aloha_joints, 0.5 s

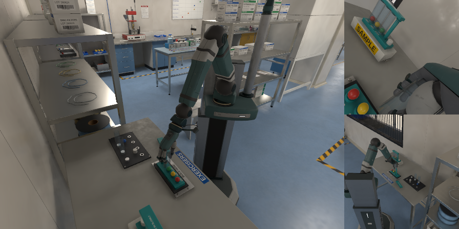R joints 37 27 125 -13 0, 478 -294 979, 4 -4 -100, 80 -59 6, 25, tips 15 26 125, 24 65 126, 7 66 125. Torso joints 709. Base. Camera 1084 -212 1587, -85 -9 -52, -11 99 1
[0.642, 0.476, 2.185, -0.223, -0.006, 0.26, 0.015, 0.026, 0.125, 0.024, 0.065, 0.126, 0.007, 0.066, 0.125, 0.709, 0.000, 0.000, 0.000]

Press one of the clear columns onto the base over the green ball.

[0.646, 0.495, 2.226, -0.270, 0.001, 0.11, 0.017, 0.037, 0.122, 0.023, 0.059, 0.124, 0.006, 0.061, 0.124, 0.709, 0.000, 0.000, 0.000]
